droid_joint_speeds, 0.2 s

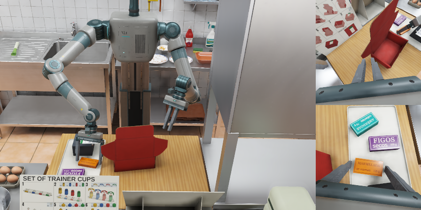R joints 77 30 -118 85 52 -52 91, 699 -228 30, 36 -8 -93, -22 -98 0, 123. L joints 31 19 -12 111 39 -103 -8, 664 203 239, 44 -31 -85, -58 -81 0, 19. Torso joints 927. Base. Camera 2089 94 1264, -85 3 -53, 2 100 3

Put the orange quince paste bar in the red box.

[0.00, -0.01, 0.00, -0.01, 0.01, 0.00, -0.01, 0.24, 0.00, 0.00, 0.00, 0.00, 0.00, 0.00, 0.00, 0.85, 0.000, 0.000, 0.000, 0.00]
